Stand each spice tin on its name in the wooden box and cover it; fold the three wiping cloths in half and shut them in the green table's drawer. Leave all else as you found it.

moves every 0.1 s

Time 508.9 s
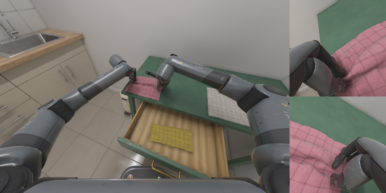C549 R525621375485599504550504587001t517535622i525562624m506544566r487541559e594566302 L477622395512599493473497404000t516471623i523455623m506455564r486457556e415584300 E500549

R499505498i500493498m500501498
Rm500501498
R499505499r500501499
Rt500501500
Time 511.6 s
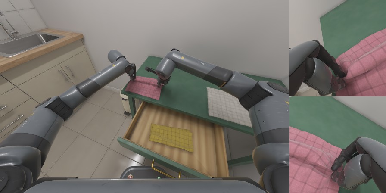C549 R525614374485599503550505587000t516540622i524555623m506545563r486543556e595563302 L477615394513599493473497404000t515469624i523454623m506455563r486457556e414582300 E500549

R500491500 L501490500
R500491500 L500490500
R499492500 L500492500
R499493500 L500494500
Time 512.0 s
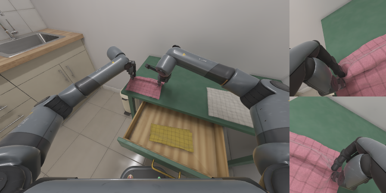C549 R525611374485599503550505587000t516540622i524555623m506545563r486543556e595561302 L477611394513599493473497404000t515469624i523454623m506455563r486457556e414580301 E500549

R500494500 L500495500
R500496500 L500496500
hold
hold
hold
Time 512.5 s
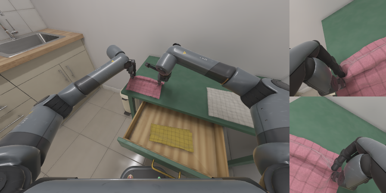C549 R525609374485599503550505587000t516540622i524555623m506545563r486543556e595561302 L477610394513599493473497404000t515469624i523454623m506455563r486457556e414579301 E500549

R500498499 L500498499
R500495499 L500495499
R500492499 L499492499
R500490499 L499490499
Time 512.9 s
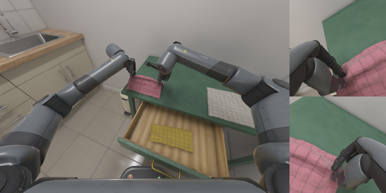C549 R524607374485599503549505587000t516540622i524555623m506545563r486543556e595560302 L477607394513599493473497404000t515469624i523454623m506455563r486457556e414579301 E500549

R500488499 L499488499
R500486499 L499486498
R500485499 L499485498
R499486499 L499485499
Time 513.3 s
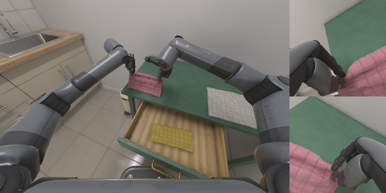C549 R524601374485599503550505587000t516540622i524555623m506545563r486543556e595557302 L476601394513599493473497404000t515469624i523454623m506455563r486457556e414577302 E500549

R499486498 L500486499
R500486498 L500486498
R500486499 L499486498
R499486499 L499486499
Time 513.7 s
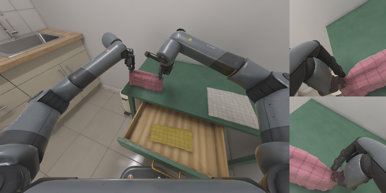C549 R524595373485599503550505587000t516540622i524555623m506545563r486543556e595555302 L476595393513599493473497404000t515469624i523454623m506455563r486457556e413574303 E500549

R500487499 L499487499
R500489499 L499489499
R500492499 L500492499
R500494499 L500494499
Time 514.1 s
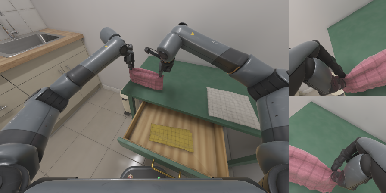C549 R524590372485599503550505587000t516540622i524555623m506545563r486543556e595553302 L476591393513599493473497404000t515469624i523454623m506455563r486457556e413572303 E500549

hold
R500499500
hold
hold
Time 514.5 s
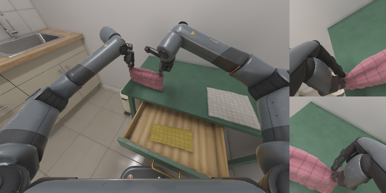C549 R524590372485599503550505587000t516540622i524555623m506545563r486543556e595552302 L476590393513599493473497404000t515469624i523454623m506455563r486457556e413572303 E500549

hold
hold
hold
hold
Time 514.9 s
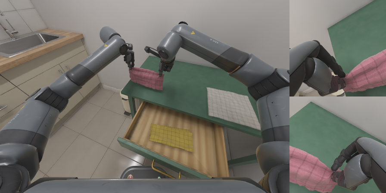C549 R524590372485599503550505587000t516540622i524555623m506545563r486543556e595552302 L476590393513599493473497404000t515469624i523454623m506455563r486457556e413572303 E500549

hold
hold
hold
hold
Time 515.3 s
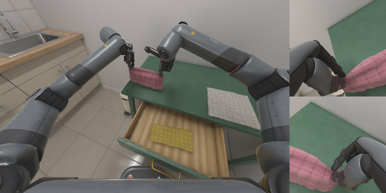C549 R524590372485599503550505587000t516540622i524555623m506545563r486543556e595552302 L476590393513599493473497404000t515469624i523454623m506455563r486457556e413572303 E500549

hold
hold
hold
hold
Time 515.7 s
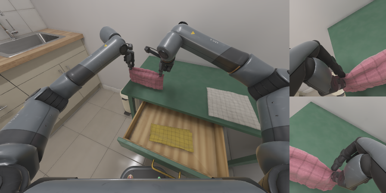C549 R524590372485599503550505587000t516540622i524555623m506545563r486543556e595552302 L476590393513599493473497404000t515469624i523454623m506455563r486457556e413572303 E500549

hold
hold
hold
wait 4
B499500500
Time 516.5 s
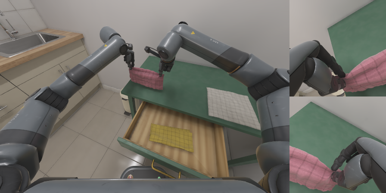C549 R524590372485599503550505587000t516540622i524555623m506545563r486543556e595552302 L476590393513599493473497404000t515469624i523454623m506455563r486457556e413572303 E500549

B491500500
B478500500
B463500500
B452500500
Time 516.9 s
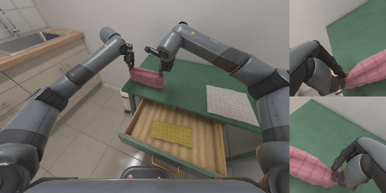C549 R524591372485599502550506587000t516540622i524555623m506545563r486543556e595552300 L476591392513599492473496404000t515469624i523454623m506455563r486457556e413572301 E500549

B447500499
B447500499
B452500499
B463500500
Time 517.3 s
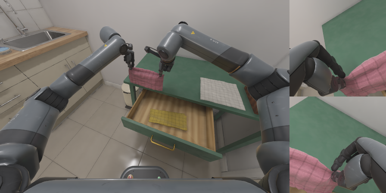C549 R524589373485599503550505587000t516540622i524555623m506545563r486543556e595552304 L476590393513599494473497404000t515469624i523454623m506455563r486457556e413572305 E500549

B477500500
B491500498
B498500489
B498500473
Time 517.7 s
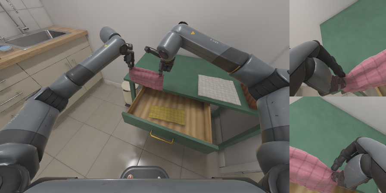C549 R524590373485599503550505587000t516540622i524555623m506545563r486543556e595552303 L476590393513599493473497404000t515469624i523454623m506455563r486457556e414572304 E500549

L502500501 B495500456
R503498497 B492501443
L503497497 B490501435
R502499499 B490501432
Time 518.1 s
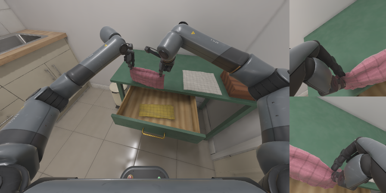C549 R524590372485599503550505587000t516540622i524555623m506545563r486543556e595552303 L476590393513599493473497404000t515469624i523454623m506455563r486457556e413572304 E500549

R500500500 L500501500 B491501434
B492501440
B493501451
L499499500 B494500465
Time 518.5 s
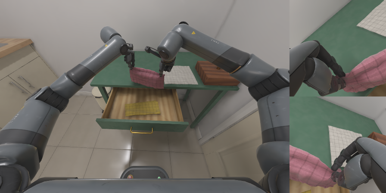C549 R524590372485599503550505587000t516540622i524555623m506545563r486543556e595552302 L476590393513599493473497404000t515469624i523454623m506455563r486457556e413572304 E500549

R498500500 B497500481
R497500501 L497500500
R497500501 L496501501
hold
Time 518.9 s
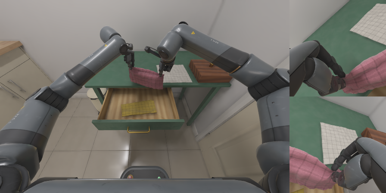C549 R524590372485599503550505587000t516540622i524555623m506545563r486543556e595552302 L476590393513599493473497404000t515469624i523454623m506455563r486457556e414572303 E500549

L500499499
hold
R500500500
hold
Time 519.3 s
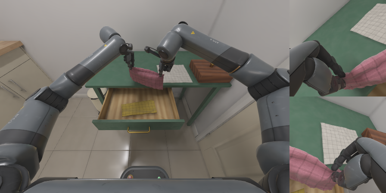C549 R524590372485599503550505587000t516540622i524555623m506545563r486543556e595552303 L476590393513599493473497404000t515469624i523454623m506455563r486457556e413572304 E500549

hold
hold
hold
hold
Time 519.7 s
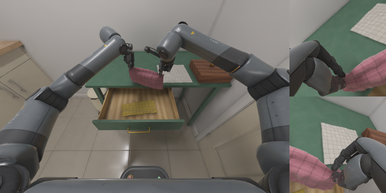C549 R524590372485599503550505587000t516540622i524555623m506545563r486543556e595552303 L476590393513599493473497404000t515469624i523454623m506455563r486457556e413572303 E500549

hold
hold
hold
hold
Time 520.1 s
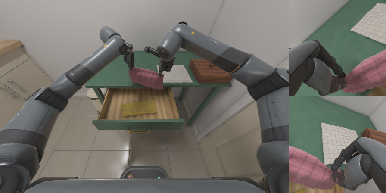C549 R524590372485599503550505587000t516540622i524555623m506545563r486543556e595552302 L476590393513599493473497404000t515469624i523454623m506455563r486457556e413572303 E500549

hold
hold
hold
hold
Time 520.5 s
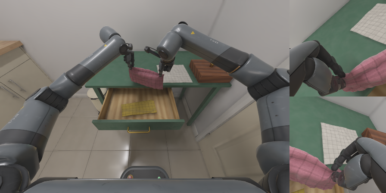C549 R524590372485599503550505587000t516540622i524555623m506545563r486543556e595552302 L476590393513599493473497404000t515469624i523454623m506455563r486457556e413572303 E500549

hold
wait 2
R499500500500499500500 L499500498500499500500
R498500500501497500500 L497500496501497500500
R497500501501495499500 L495501494501495500500
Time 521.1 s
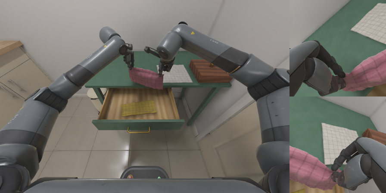C549 R523590372485599503548505588000t516540622i524555623m506545563r486543556e595552302 L475590392513599494475497403000t515469624i523454623m506455563r486457556e412572303 E500549

R497499501501494499500 L494501492501494500500
R496499501502493499500 L492501491501493499500
R495500501502492499500 L491502490501491499500
R494501502502491499500 L490502489501491500500
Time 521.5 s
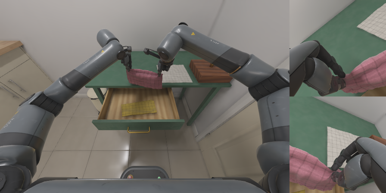C549 R522590373487599504538502592000t516540622i524555623m506545563r486543556e595553302 L472591388514599497486499401000t515469624i523454623m506455563r486457556e408575299 E500549

R493501502502491500500 L490502489501491500500
R492502502502491500500 L489503489502491500500
R491503502502491500500 L488504488502492500500
R491505503502491500500 L488505488501492500500
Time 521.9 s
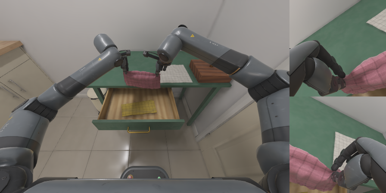C549 R518591374487599505525499597000t516540622i524555623m506545563r486543556e595553302 L467592383514599502499502400000t515469624i523454623m506455563r486457556e403578295 E500549

R491507503502492500500 L489506490501491500500
R492510502502493500500 L491510492502493500500
R494513502502495499500 L493514493502495500500
R495517502503497499500 L495518495502497500500
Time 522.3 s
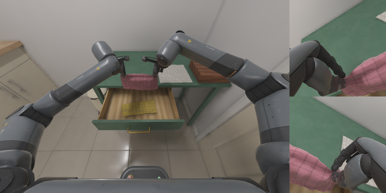C549 R515595376487599506514496599000t516540622i524555623m506545563r486543556e595556302 L463597379514599506510504401000t515469624i523454623m506455563r486457556e400581290 E500549

R496521502503498500500 L496520497502498500500
R498523501503498500500 L498522498503498501500
R499523502503498500500 L499523499503498501500
R499523502 L500523500
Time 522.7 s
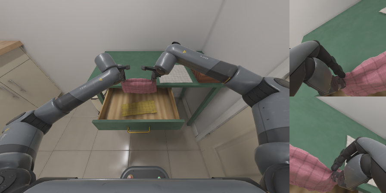C549 R514605377487599510511491599000t516540622i524555623m506545563r486543556e595560302 L462606378512599510513509401000t515469624i523454623m506455563r486457556e398586286 E500549

R499522502 L499523502501500500500e498506494
R500524502501500500500 L500524502
R500523502 L500523503
R500520502 L501520503501500500500
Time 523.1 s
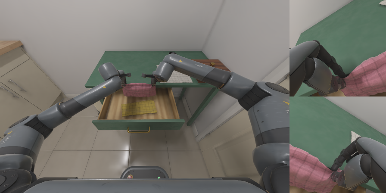C549 R513615378487599511511490599000t516540622i524555623m506545563r486543556e594564302 L462617379512599511513509401000t515469624i523454623m506455563r486457556e399589284 E500549

R500517502 L500517502
R500513501501500500500 L500513501
R500509501 L500509501
R500505500
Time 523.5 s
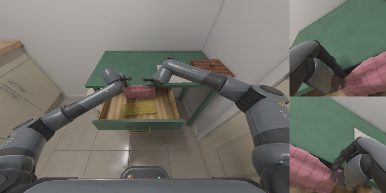C549 R513621378487598512511489599000t516540622i524555623m506545563r486543556e594566302 L462623380512599512513510401000t515469624i523454623m506455563r486457556e400592283 E500549

L500501500
hold
hold
hold
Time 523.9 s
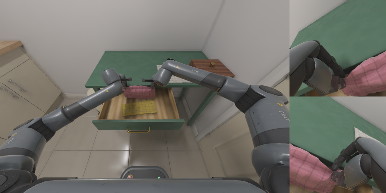C549 R513622378487598512511489599000t516540622i524555623m506545563r486543556e593567302 L462623380512599512513510401000t515469624i523454623m506455563r486457556e400592283 E500549

hold
R500499500
hold
R500499500
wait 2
R500501499 L500502499
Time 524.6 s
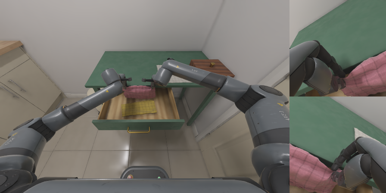C549 R513622378487598512511489599000t516540622i524555623m506545563r486543556e593567302 L462623380512599512513510401000t515469624i523454623m506455563r486457556e400592283 E500549

R500503498 L500504498501500500500
R500506496501500500500 L500506496
R500508495 L500507495502500500500
R500509494501500500500 L500508494
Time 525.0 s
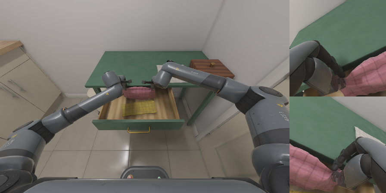C549 R513624377487598513511489599000t516540622i524555623m506545563r486543556e594568301 L462625379512598514513512402000t515469624i523454623m506455563r486457556e399593281 E500549

R500509492 L500509492
R500509490501500500500 L500509491
R500509490 L500509490
R500509491 L500509491501500500500
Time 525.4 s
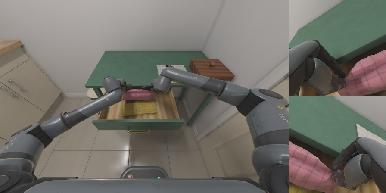C549 R513628373487598514511487599000t516540622i524555623m506545563r486543556e595569300 L462630375512598514513513402000t515469624i523454623m506455563r486457556e398595278 E500549

R500509491 L500509491
R500509491501500499500 L500508491
R500508490 L500508490
R500508490 L500509490501500500500
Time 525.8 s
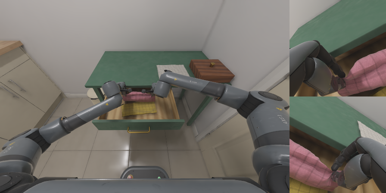C549 R513632369488598515511486598000t516540622i524555623m506545563r486543556e596571299 L462633371512598515513513402000t515469624i523454623m506455563r486457556e397597274 E500549

R500508490 L501509491e496501493
R500509491 L500509491
R500509491 L500508491
R500509490e503508495 L500508490
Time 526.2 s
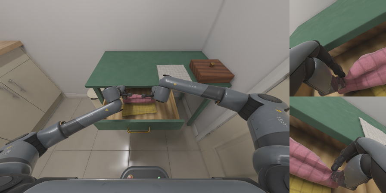C549 R513636365488598515511486598000t516540622i524555623m506545563r486543556e597573297 L462637367512598516513514402000t515469624i523454623m506455563r486457556e395598271 E500549

R500508490 L500508490
R500508490 L500508491
R500508491 L500509491
R500508490 L500508490
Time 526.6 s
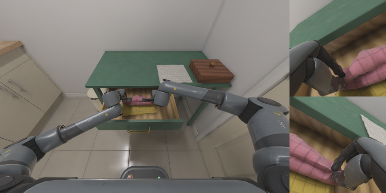C549 R514640361488598515511486598000t516540622i524555623m506545563r486543556e598575296 L462641363512598516513514402000t515469624i523454623m506455563r486457556e395600268 E500549

R500508490 L500508490
R501508490 L500508489
R500507489 L500507489
R500507489i500495498 L500508490
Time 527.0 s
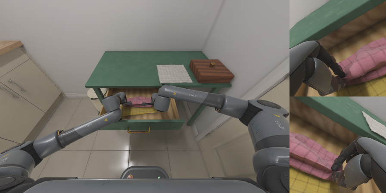C549 R514643356488598515511486598000t516540622i524555623m506545563r486543556e599577294 L462645358512598516513514402000t515469624i523454623m506455563r486457556e394601264 E500549

R500507490 L500507490
R500506490 L500506490
R500504491 L500504492
R500503493 L500503493
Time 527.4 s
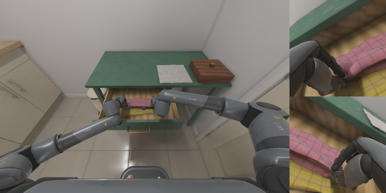C549 R514646352488598515511486598000t516540622i524555623m506545563r486543556e600578293 L462647354512598516513514402000t515469624i523454623m506455563r486457556e393602261 E500549

R500502495 L500502495
hold
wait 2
R500500500t501502500i500497499m500500501r500500501 Lt502491498i499505498m500500501r500500501
Rt501496501i501503501m500499505r500499504 Lt502497499i501495501m500501505r500501504
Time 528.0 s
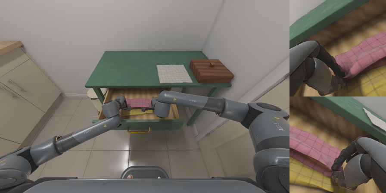C549 R514646351488598515511486598000t516539622i524555623m506545564r486543557e600578293 L462648353512598516513514402000t515469624i523454623m506455563r486458557e393602260 E500549

Rt500489501i501510501m500498508r500498508 Lt502503500i502483502m500501510r500503507
Rt500486501i501512501m500500506r500500507 Lt501506500i502477502m500500508r500501506
Ri501510501m500500506r500500506 Li502482500m500500506r500500506
Rm500501505r500499504 Lt500504500i501492500m500500504r500500504
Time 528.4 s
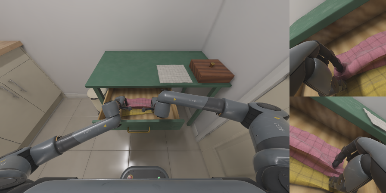C549 R514646351488598515511486598012t517526623i525566625m506544572r487542565e600579293 L462648353512598516513514402012t516474624i525433625m506456573r487459564e393602260 E500549

hold
Rr500499501
Lr500500501
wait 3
R500498500 L500498500
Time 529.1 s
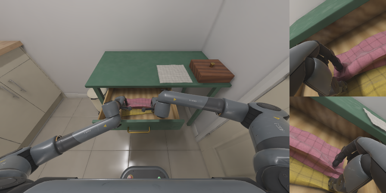C549 R514646351488598515511486598014t517525623i525567625m506544575r487540567e600579293 L462648353512598516513514402013t517474624i525433625m506456575r487460567e393602260 E500549

R500496500 L500495500
R500492500 L500492500
R500490499 L500490500
R501488499 L500489500
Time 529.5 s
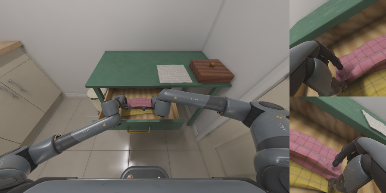C549 R514643351488598515511486598014t517525623i525567625m506544575r487540567e600577293 L462644353512598516513514402013t517474624i525433625m506456575r487460567e392601260 E500549

R501487500 L500488500e496494504
R499487502 L501488501
R498489503500500501500 L502490502
R497492506500498501500 L504493505500502499500
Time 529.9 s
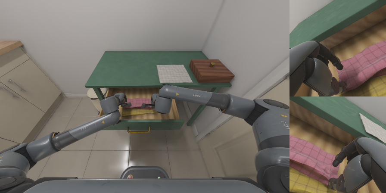C549 R513638352487598515510486598014t517525623i525567625m506544575r487540567e601575294 L463639353512598516513514402013t517474624i525433625m506456575r487460567e392599262 E500549

R496495508500497502500 L505495508501504498500
R494498511500497502500 L506497510501504498500
R493499512500496502500 L506498511501504498500
R493499512500496502500 L506499512501504498500
